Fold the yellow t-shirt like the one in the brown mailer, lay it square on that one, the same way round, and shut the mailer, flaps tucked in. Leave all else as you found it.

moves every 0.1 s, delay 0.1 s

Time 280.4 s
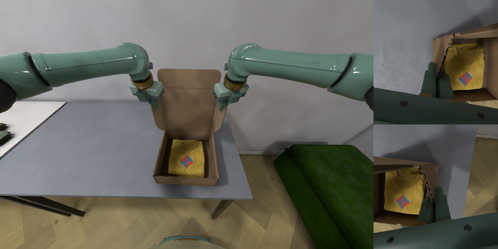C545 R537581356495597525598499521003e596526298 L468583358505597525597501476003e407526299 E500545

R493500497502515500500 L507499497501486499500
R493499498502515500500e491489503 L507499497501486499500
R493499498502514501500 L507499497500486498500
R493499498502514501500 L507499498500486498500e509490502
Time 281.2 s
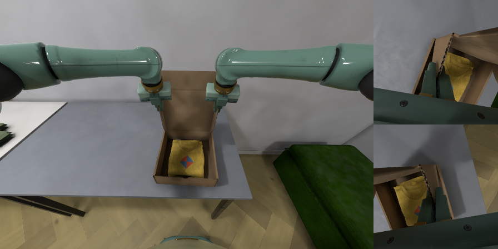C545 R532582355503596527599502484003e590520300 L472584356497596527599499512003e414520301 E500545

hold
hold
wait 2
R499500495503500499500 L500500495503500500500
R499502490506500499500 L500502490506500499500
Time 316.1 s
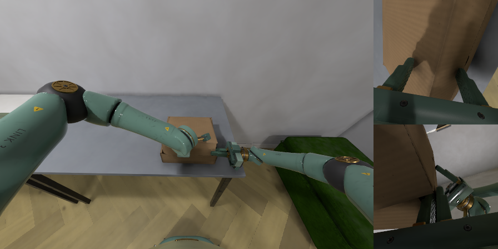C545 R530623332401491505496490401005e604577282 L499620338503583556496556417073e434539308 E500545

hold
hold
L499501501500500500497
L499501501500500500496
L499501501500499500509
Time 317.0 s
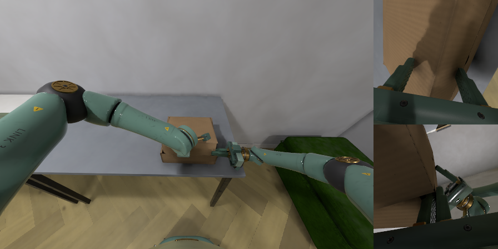C545 R530623332401491505496490401004e604577282 L499620338503583556496556417070e433539308 E500545

L499501502500499500496
L499501502500499500490
hold
L499502502500499500508
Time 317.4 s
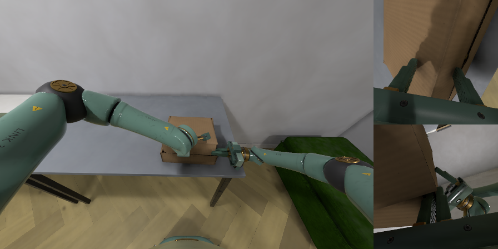C545 R530624332401491505496491401004e604577282 L499620338503583556496556417061e433539308 E500545

hold
R500500499500500500497
hold
hold
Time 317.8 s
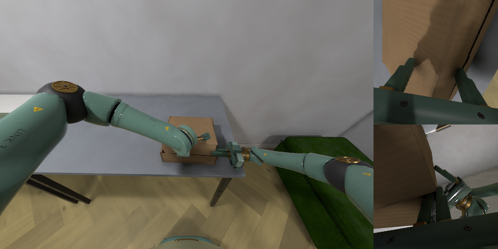C545 R530624332401491505495490401002e604577282 L498621339502583555496556417070e433539307 E500545

R500499499
hold
R500500499 L500501499
R500502498501499500509 L500503499
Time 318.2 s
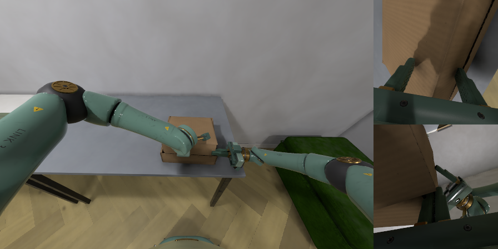C545 R531624332401491506495490401002e604577282 L498621339502583556496556417070e433540307 E500545

R501503498 L500504499
R501503498 L500503499
R502502498501500500509 L500503499
R504502498 L500503500
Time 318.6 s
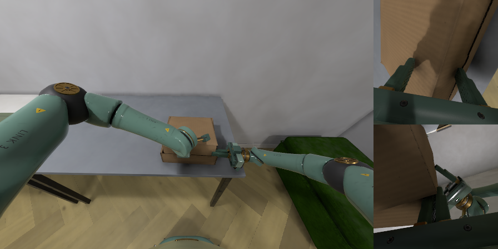C545 R531625331401491506495491401003e604578281 L499622338502583556496556417070e434541307 E500545

R506501499
R506501499500499500509 L499502500500500500497
R506501499 L499503500
R506501499501500500509
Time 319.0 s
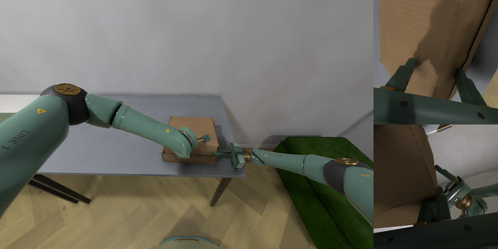C545 R533626331401491505495492400003e604578281 L499622338503583556496556417068e434541308 E500545

R509501499 L499503500500500500500
R513502498500500500500
R514502498
R514502499
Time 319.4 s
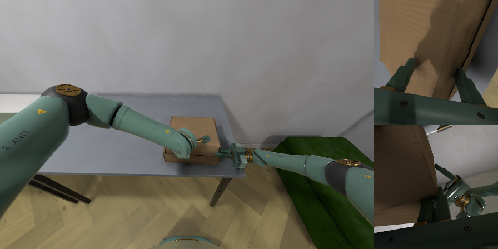C545 R537626331401491506495492400003e605578280 L499623338503583556496556417067e434541308 E500545

R510501499 L499501500500500500503
hold
hold
hold
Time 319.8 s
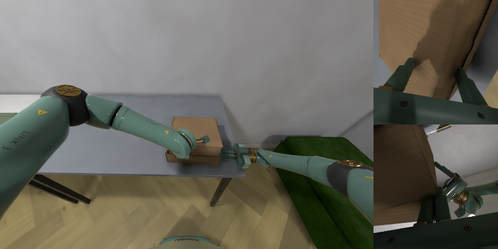C545 R538626331401491505495492400003e605579280 L498623338503583556496556417071e433542307 E500545

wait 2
R498500500500500500505 L497499500
R495500500 L495499500
R493500500 L493500500
R492500500 L493500500
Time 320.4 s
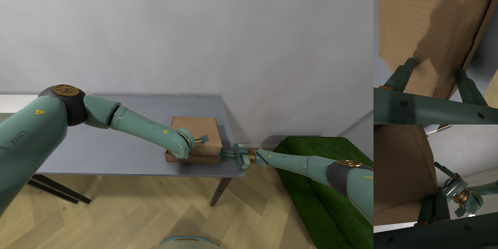C545 R537626331401491506495492400002e605579280 L496623338503583556496556417071e432541307 E500545

R492500501 L493500500
R492500500 L493500499
R492500500 L493500500
R492500500 L493499500
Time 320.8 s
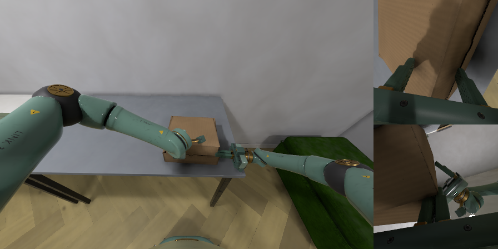C545 R534626331401491506495492400002e604579281 L494623338503583556496556417071e429541307 E500545

R493500500 L493499500
R493500500 L493500499
R492500500 L493500500
R492500500 L494500500
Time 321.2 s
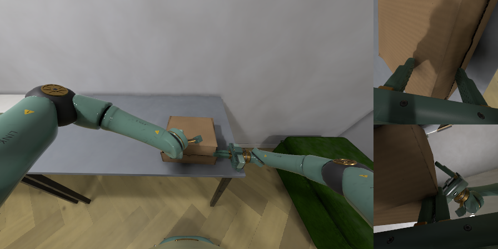C545 R531626331401491506495492400002e603579281 L491623338503583556496556417071e426541307 E500545

hold
R498500500
hold
hold
R499500499500500500510 L499500500
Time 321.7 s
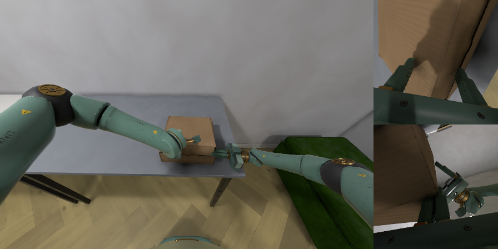C545 R531626332401491506495492400002e602579282 L490623338503583556496556417071e426541307 E500545

R499500498
R499501498
R500501498
R503501498
R507501498
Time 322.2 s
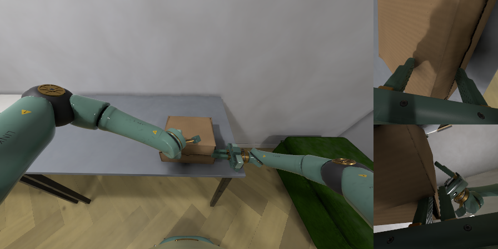C545 R530626331401491506495492400013e603579281 L490623338503583556496556417071e425541306 E500545

R511502499
R512502499
R512502499
R512502499500500499518
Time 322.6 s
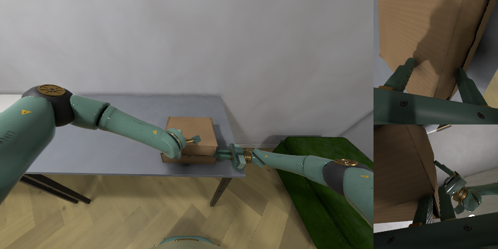C545 R535626331401490505495492400012e604579281 L490623338503583556496556417071e426541307 E500545

R517501499
R521500499499500499518
R523498499
R524498499499500500518
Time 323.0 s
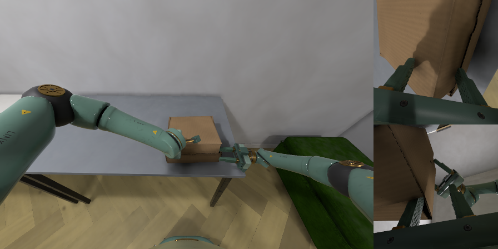C545 R542626330401491505495492400048e607578279 L490623338503583556496556417071e425541306 E500545

R522496499500500500500
R520496499
R513497499
hold
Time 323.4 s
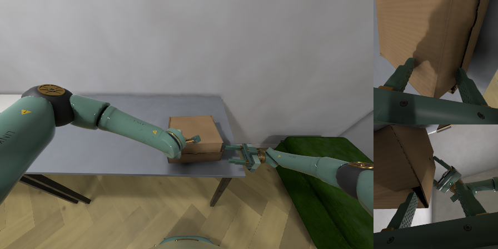C545 R550625330401492506495492400066e609577277 L490623338503583556496556417071e425541306 E500545

hold
R499499500
hold
hold
L500500498500500500506
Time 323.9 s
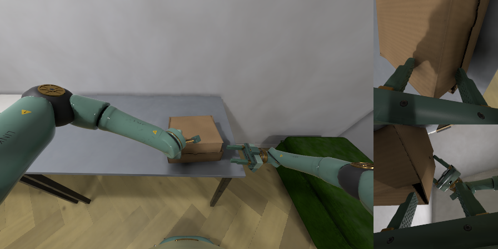C545 R550624330401491505495492400066e609577278 L490623338503583556496556417071e425541306 E500545

L500501497500500500512
L500502496
L500502496500500500507
L500502496
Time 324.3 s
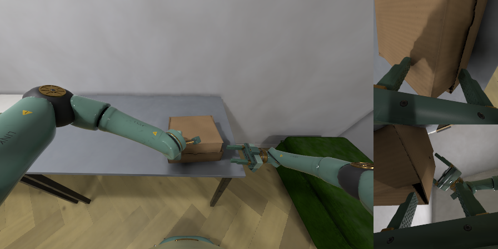C545 R550624330401491505495492400066e609577278 L490624337503583556496556417090e426541306 E500545

L500502496500500500506
L500502496
L500502497
L500504497
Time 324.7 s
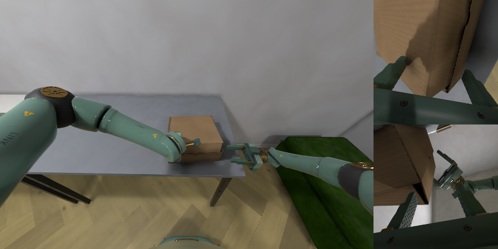C545 R550624330401491505495492400066e609577278 L490625336503583556496556417096e426542306 E500545

L500505497499500500500
L500508497498500500500
L500508498
L500509498498500500500
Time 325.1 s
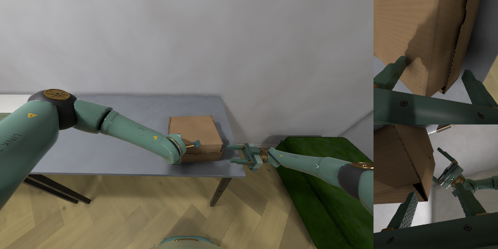C545 R550624330401491505495492400066e609577278 L490628335503584555496555417096e426544306 E500545

L499508498
L499508498498500501500
L499508498
L500508498498500500500
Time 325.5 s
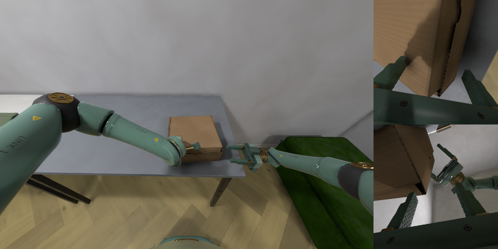C545 R550624330401491505495492400066e609577278 L490632334503585553495553415096e427546306 E500545

L500508498
L500507499
L500507499499499500500
L500506499
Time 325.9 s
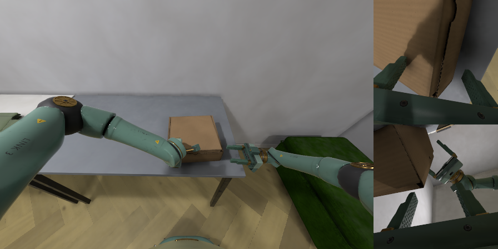C545 R550624330401491505495492400066e609577278 L490635334503586552496552415096e427548306 E500545

L500505499498500500500
L499505499
L499504499
L500504499
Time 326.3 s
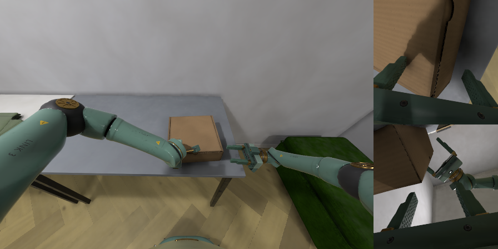C545 R550624330401491505495492400066e609577278 L490636333503586551496551414096e427550306 E500545

L500503500499500500500
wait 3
L500501500
hold
L500502500
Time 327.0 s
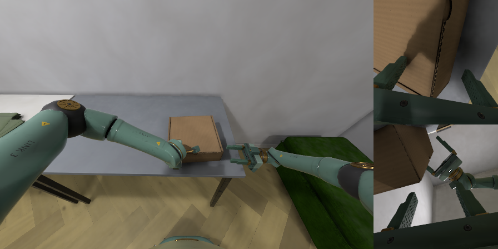C545 R550624330401491505495492400066e609577278 L490637333503586550496550414096e427550306 E500545

L500503500
hold
L500502500
hold
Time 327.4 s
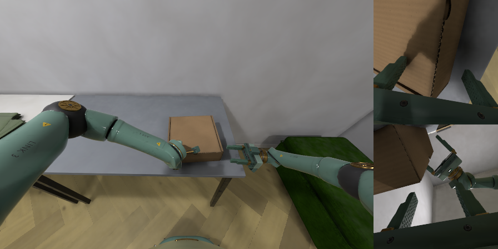C545 R550624330401491505495492400066e609577278 L490638333503586550496550414096e427551306 E500545

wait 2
L500501500
L499502500
L497502500
L494501500e498497500
L493500499
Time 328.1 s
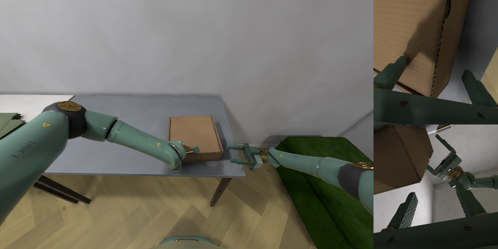C545 R550624330401491505495492400066e609577278 L489638333503586550496550414096e427551306 E500545

L493500499
L493500500
L493500500
L493500500
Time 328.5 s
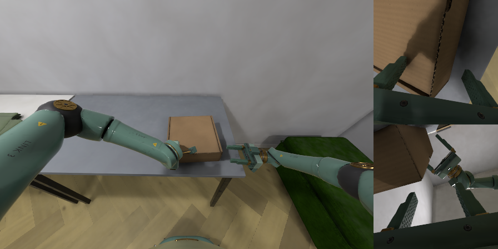C545 R550624330401491505495492400066e609577278 L486638333503587550496550414096e424550305 E500545

L493500500
L493500500
L493500500
L493500500
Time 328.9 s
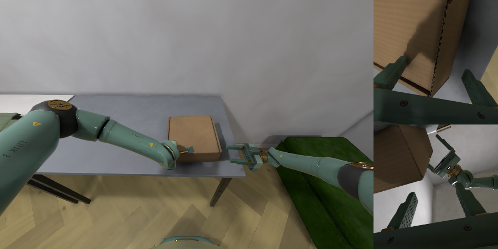C545 R550624330401491505495492400066e609577278 L483638333503587550496550414096e422550305 E500545

L493500500
hold
hold
L500501499
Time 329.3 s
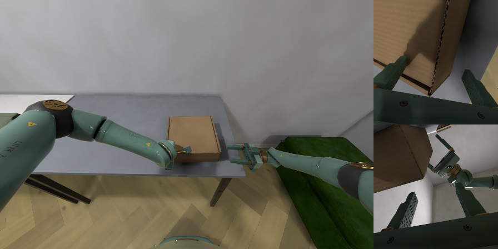C545 R550624330401491505495492400066e609577278 L482638333503587550496550414096e420549305 E500545

hold
hold
L500500499
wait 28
R502496497500500500506 L500494498500500500504
R505492495500500500511 L500488496500500500509
R507490493 L500484495
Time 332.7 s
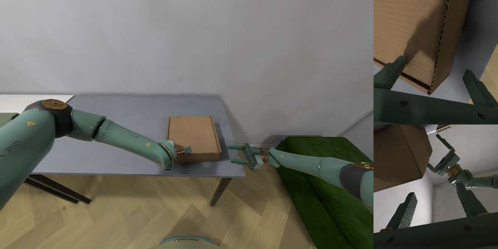C545 R551622329401491506495492400077e611575277 L482635332503586550496550414105e420548305 E500545

R506490492500500500507 L499484494
R507489490 L493480495
R507487486500500500508 L487477495500500500503
R508485484 L484474495
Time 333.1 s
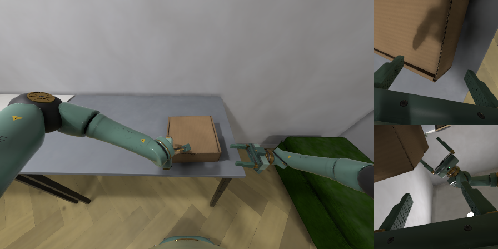C545 R554618324401492506495492400092e617571273 L478627330503586550496550414108e416542304 E500545

R508485484500499500507 L484474495e483478494
R508486484 L485474495e483478493
R508486484500500501503 L483476495e481479491
R507486484 L477480496
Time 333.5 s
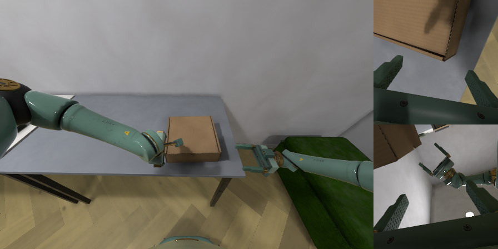C545 R557613318401492506495491400102e624565267 L472618329503586550496550414108e408534301 E500545

R506487484500500500503 L471485497
R506488485 L467488497
R506488485 L467489497
R506487485 L467488497
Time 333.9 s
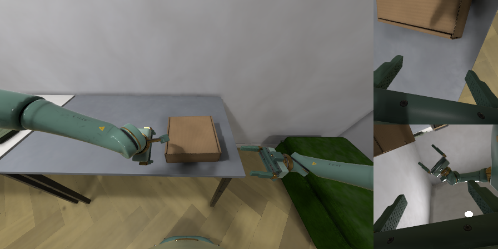C545 R560607311401492506495491401105e629560261 L458611327503587550496550414108e394530293 E500545

R506487485501499501505 L467488497e467502472
R506488485 L467488497e467506469
R505489486500500500500 L469489497
R503492491 L481492499
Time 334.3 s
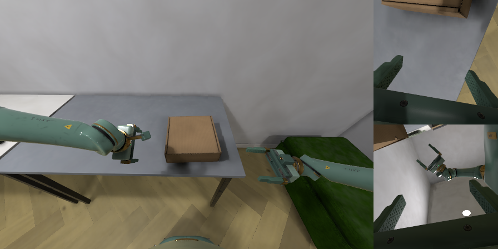C545 R562602305401492506495492400110e633556255 L445607326503587550496550414108e381530280 E500545

R502497496 L493498499
R501500500
hold
hold
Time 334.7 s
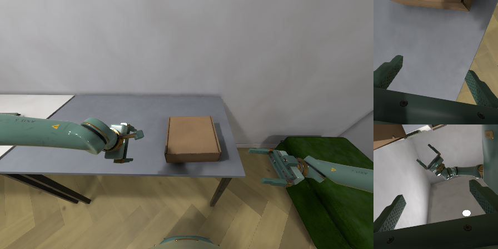C545 R562602305401492506495492400110e633555254 L444607326503587550496550413108e379530278 E500545

hold
hold
hold
hold
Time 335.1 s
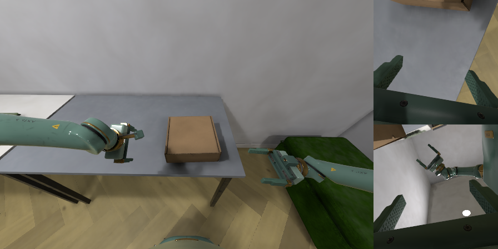C545 R562602305401492506495492400110e633555254 L444607326503587550496550413108e379530278 E500545

hold
hold
hold
hold
